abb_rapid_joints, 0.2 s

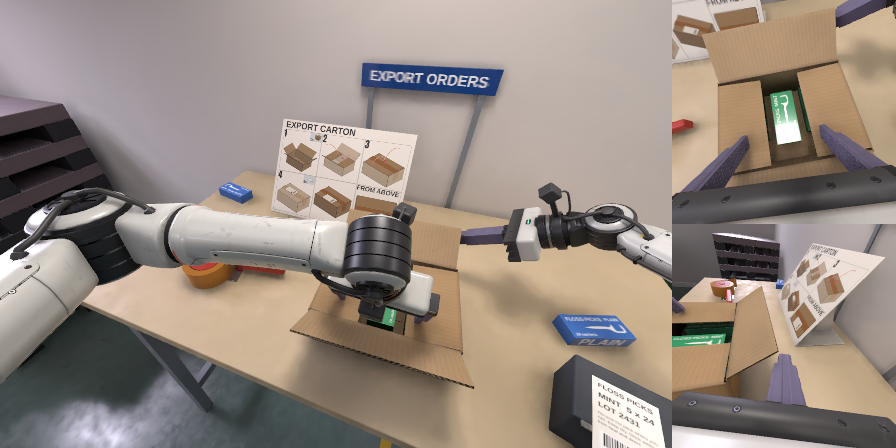R joints 66 53 -72 69 -50 48 -68, 643 -233 963, 44 73 -52, 85 -52 -1, 0. L joints 84 11 -88 107 -121 88 80, 452 -53 962, 43 -12 -90, -28 -96 0, 128. Torso joints 390. Base. Head 4 38. Camera 156 6 1372, 79 5 -61, 7 -100 0
T_ROB_R: MoveAbsJ [65.9,53.1,-72.0,69.4,-50.1,47.9,-67.6], vmax, fine, tool0;
T_ROB_R: g_MoveTo 0.0;
T_ROB_L: MoveAbsJ [84.2,10.7,-88.4,107.5,-121.3,87.8,80.1], vmax, fine, tool0;
T_ROB_L: g_MoveTo 127.6;
Set_torso [389.7];
Set_base [0.0,0.0,0.0];
Set_head [3.9,37.9];

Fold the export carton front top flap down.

T_ROB_R: MoveAbsJ [66.9,51.2,-73.3,70.4,-52.4,45.3,-64.3], vmax, fine, tool0;
T_ROB_R: g_MoveTo 0.4;
T_ROB_L: MoveAbsJ [84.0,10.8,-88.5,107.5,-121.2,87.6,80.1], vmax, fine, tool0;
T_ROB_L: g_MoveTo 127.7;
Set_base [0.1,0.0,0.0];
Set_head [3.9,37.8];
